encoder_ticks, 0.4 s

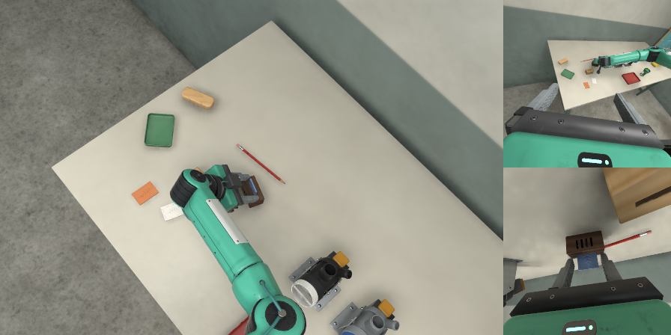R joints 58 50 -77 79 -155 87 -72, 679 -529 859, 25 -70 -67, 94 34 0, 52. L joints 72 28 -40 82 -79 79 -29, 698 79 1247, 12 -84 -52, -98 -19 9, 110. Torso joints 687. Camera 235 -424 2052, 39 -9 -92, -5 -100 8
2709,2612,1169,2949,280,3038,1230,52,2865,2372,1589,2982,1148,2944,1715,110,687

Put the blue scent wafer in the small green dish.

2709,2610,1169,2948,280,3039,1230,28,2865,2372,1589,2982,1148,2944,1715,110,687
